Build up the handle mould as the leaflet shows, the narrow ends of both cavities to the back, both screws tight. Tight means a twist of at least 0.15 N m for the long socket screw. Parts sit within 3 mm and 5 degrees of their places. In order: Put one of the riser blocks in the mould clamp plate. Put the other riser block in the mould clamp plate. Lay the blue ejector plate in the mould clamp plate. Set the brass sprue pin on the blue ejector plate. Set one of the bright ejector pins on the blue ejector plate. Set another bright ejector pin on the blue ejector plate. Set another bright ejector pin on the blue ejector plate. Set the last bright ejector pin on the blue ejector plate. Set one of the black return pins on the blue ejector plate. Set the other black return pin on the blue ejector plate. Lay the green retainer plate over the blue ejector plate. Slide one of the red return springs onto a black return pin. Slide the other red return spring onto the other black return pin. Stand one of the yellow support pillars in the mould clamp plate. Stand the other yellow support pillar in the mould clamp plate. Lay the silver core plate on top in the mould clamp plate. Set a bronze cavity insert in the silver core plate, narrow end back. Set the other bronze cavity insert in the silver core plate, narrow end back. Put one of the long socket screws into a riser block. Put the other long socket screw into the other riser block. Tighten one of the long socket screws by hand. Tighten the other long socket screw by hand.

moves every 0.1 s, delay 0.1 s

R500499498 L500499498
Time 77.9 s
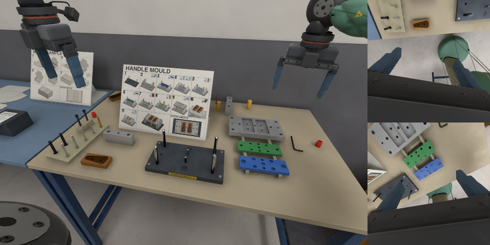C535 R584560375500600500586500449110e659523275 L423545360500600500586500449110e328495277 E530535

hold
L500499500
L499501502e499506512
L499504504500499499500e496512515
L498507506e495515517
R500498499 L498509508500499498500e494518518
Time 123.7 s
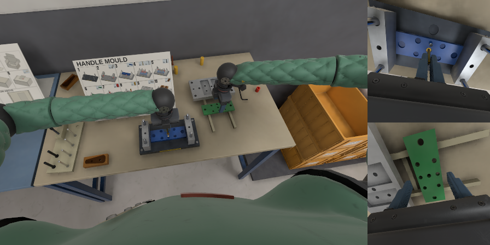C560 R543688384500600500519500402074e649586335 L479682346500600500599500515006e358613314 E491560

hold
hold
hold
L499489499e500493505
L498477498e498488506
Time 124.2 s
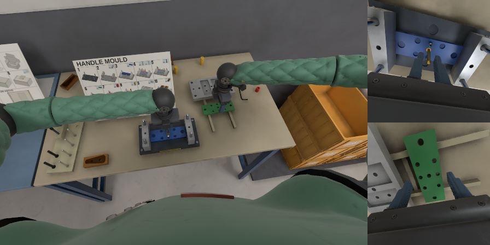C560 R543688384500600500519500402074e649586335 L480682346500600500599500515022e358613314 E491560

L492463497e492482505
L484459493e484480499
R499498498 L469466489e472480487
L455479484500500500504e462480474
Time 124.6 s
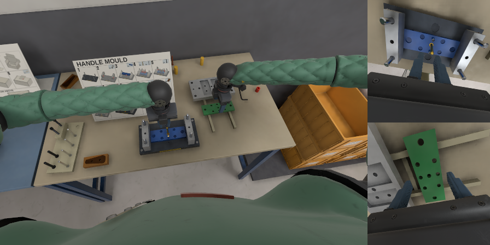C560 R542689384500600500519500402074e649586335 L476669344500600500599500515022e354606315 E491560

L447492480e456482464
L445496480e457481460
L446499480e459481457
L446499481e461481454
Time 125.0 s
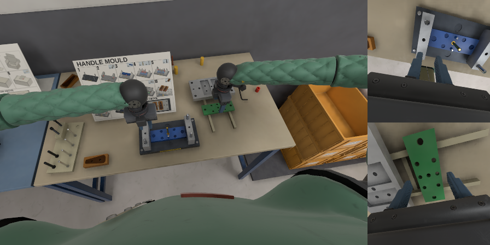C560 R542688384500600500519501402074e649586335 L459664339500600500599500515026e337598301 E491560

L446500481e463479452
L446500480e464476450
L445499480e468474449
L445499480e471474448
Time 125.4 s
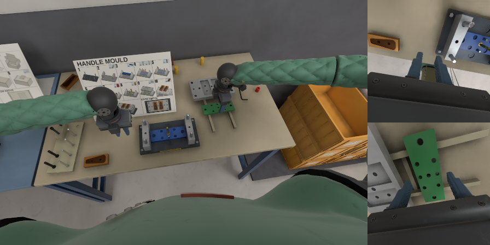C560 R543688384500600500519500402074e650586335 L437664332500600500599500515026e320589280 E491560

L446499481e475474448
L446499481e478473447
L446498481e482472448
L446499481e485472449
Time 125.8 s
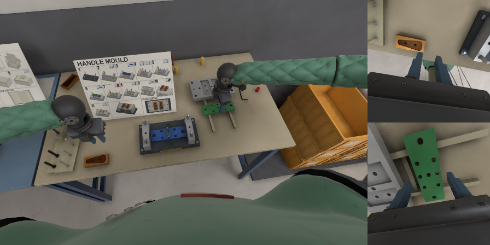C560 R543688384500600500519501402074e650586336 L412664323500600500599500515026e309577257 E491560

L446499481e488472450
L447499481e491471453
L447500480e494473454
L449504481
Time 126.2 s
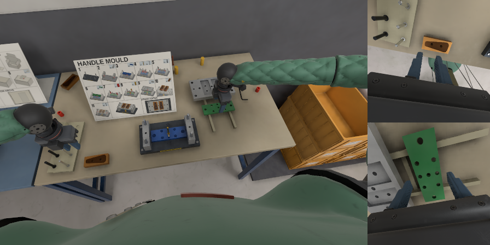C560 R543688385500600500519500402074e650586336 L389664316500600500599500515026e304564234 E491560

L459515485
L471524490
L486523495
L495518498
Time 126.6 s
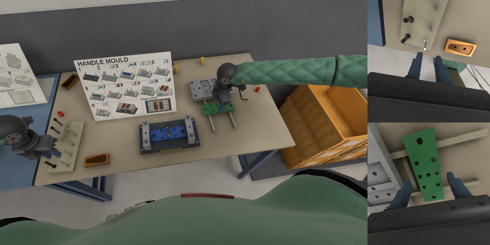C560 R543688385500600501519501402074e650586337 L373669311500600500599500515026e303557221 E491560

L501508499
hold
hold
hold
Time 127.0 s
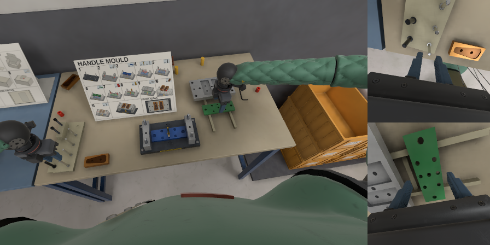C560 R543689385500600500519500402074e650586336 L370675309500600500599500515026e303559221 E491560

hold
hold
L502499500
L503498500
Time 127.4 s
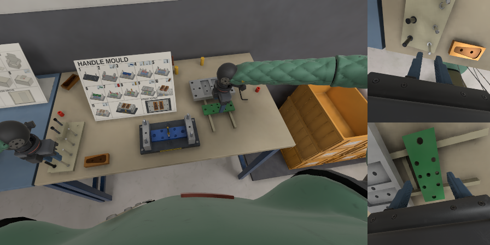C560 R543688385500600500519501402074e650586336 L370675309500600500599500515026e303559221 E491560

L503498500
hold
hold
L501505499
